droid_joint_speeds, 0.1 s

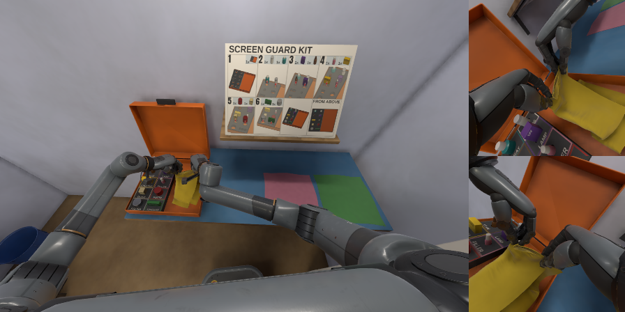R joints 31 11 -63 82 -10 -47 75, 567 144 109, 18 30 -94, 94 21 25, 0, tips 17 40 125, 24 54 126, 6 51 126, -13 47 121. L joints 12 42 -14 79 -101 53 128, 567 235 99, 7 -12 -99, -71 69 -13, 0, tips 19 -49 122, 25 -64 123, 6 -48 125, -13 -51 121. Torso joints 768. Base. Head -5 50. Camera 127 -7 718, 64 -6 -77, -9 -100 0

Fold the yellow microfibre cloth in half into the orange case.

[0.00, -0.17, 0.05, -0.56, -0.45, 0.43, 0.26, 1.00, 0.000, 0.000, 0.000, 0.000, 0.000, 0.000, 0.000, 0.000, 0.000, 0.000, 0.000, 0.000, 0.18, -0.20, -0.07, -0.39, -0.01, -0.18, -0.26, 1.00, 0.000, 0.000, 0.000, 0.000, 0.000, 0.000, 0.000, 0.000, 0.000, 0.000, 0.000, 0.000, 0.000, 0.000, 0.000, 0.00, 0.00, 0.00]
